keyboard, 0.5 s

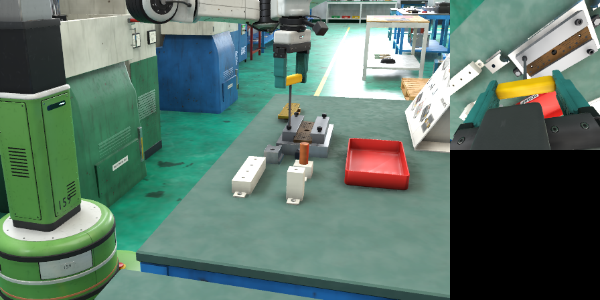R 164 214 1210, 0 100 0, 65 0 76, 83. Base. Camera 398, 0 31 95, 100 1 0

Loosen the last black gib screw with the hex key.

> f5 q43 x9
